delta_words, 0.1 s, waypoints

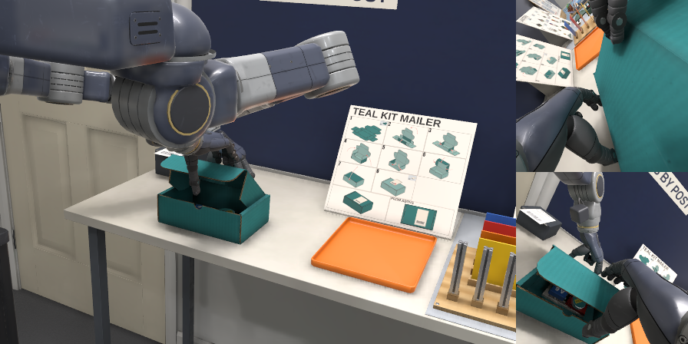R -88 398 1099, 16 93 33, 43 -36 83, 90, tips 15 -5 125, 21 99 125, 4 101 125, -12 100 121, -27 98 106. L -56 485 1250, -1 100 1, -93 -1 37, 80, tips 15 1 124, 24 -94 125, 6 -94 125, -10 -40 66, -22 -39 60. Base. Camera 1344, 2 33 94, 100 -5 0

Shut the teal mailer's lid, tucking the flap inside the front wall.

R up 15 away 1 tipnear 3 tipleft 1 close 7t500503500i500497500m500498500r500494500l500497501 L right 0 cw 1 open 1t500500500i499500500m500501500r500500500l500500500 B500500500
